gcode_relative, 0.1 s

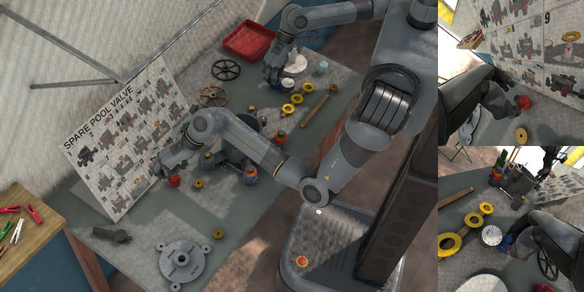R 420 -222 41, 0 0 -100, 26 96 0, 16, tips 16 31 123, 25 66 125, 6 63 123, -13 40 63. L 580 282 79, 1 -1 -100, -71 -70 0, 46, tips 16 -15 123, 26 -78 125, 6 -78 125, -13 -40 66. Camera 127 1063 1407, 22 -55 -80, -93 -37 0

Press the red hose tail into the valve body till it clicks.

T1 G91 G1 X1.8 Y0.8 Z3.8 A0.0 B0.0 C0.0 S1.7
T1 M100 (index) 0.0 -1.2 -0.8
T1 M100 (ring) 0.0 0.0 -0.9
T2 G91 G1 X0.0 Y0.0 Z0.0 A0.0 B0.0 C0.0 S46.8
